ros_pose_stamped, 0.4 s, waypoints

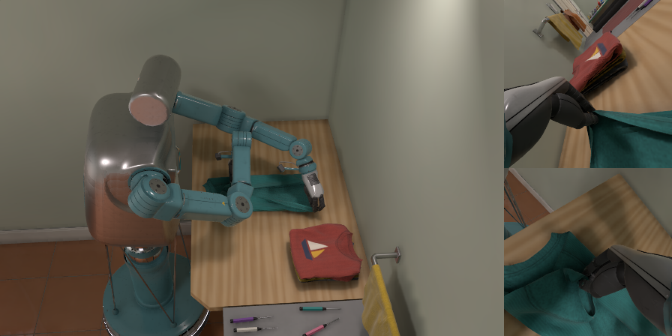R 362 95 802, -3 -47 -88, -4 88 -47, 0, tips 16 42 123, 22 56 125, 4 54 123. L 632 -68 816, 11 -13 -98, -30 94 -16, 0, tips 15 -37 125, 19 -53 126, 3 -50 126. Base. Camera 221 -1229 2220, 11 70 -71, 99 -14 2
right_pose: {position: {x: 0.3618, y: 0.0947, z: 0.8017}, orientation: {x: 0.014, y: -0.970, z: 0.243, w: 0.020}}
right_gripper: {position: 0.0000}
right_thumb: {thumb_x: 0.0165, thumb_y: 0.0422, thumb_z: 0.1226}
right_index: {index_x: 0.0216, index_y: 0.0563, index_z: 0.1246}
right_middle: {middle_x: 0.0041, middle_y: 0.0537, middle_z: 0.1230}
left_pose: {position: {x: 0.6324, y: -0.0675, z: 0.8161}, orientation: {x: -0.157, y: 0.984, z: -0.075, w: 0.044}}
left_gripper: {position: 0.0000}
left_thumb: {thumb_x: 0.0146, thumb_y: -0.0371, thumb_z: 0.1252}
left_index: {index_x: 0.0185, index_y: -0.0527, index_z: 0.1261}
left_middle: {middle_x: 0.0028, middle_y: -0.0504, middle_z: 0.1263}
base: {forward: 0.0000, left: 0.0000, turn_left: 0.000}

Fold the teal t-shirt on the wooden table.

right_pose: {position: {x: 0.3617, y: 0.0948, z: 0.8017}, orientation: {x: 0.014, y: -0.970, z: 0.243, w: 0.020}}
right_gripper: {position: 0.0004}
right_thumb: {thumb_x: 0.0172, thumb_y: 0.0547, thumb_z: 0.1175}
right_index: {index_x: 0.0206, index_y: 0.0459, index_z: 0.1204}
right_middle: {middle_x: 0.0042, middle_y: 0.0546, middle_z: 0.1230}
left_pose: {position: {x: 0.6325, y: -0.0552, z: 0.8257}, orientation: {x: -0.162, y: 0.980, z: -0.105, w: 0.038}}
left_thumb: {thumb_x: 0.0170, thumb_y: -0.0584, thumb_z: 0.1172}
left_index: {index_x: 0.0195, index_y: -0.0380, index_z: 0.1200}
left_middle: {middle_x: 0.0043, middle_y: -0.0420, middle_z: 0.1219}
base: {forward: 0.0000, left: 0.0005, turn_left: 0.000}
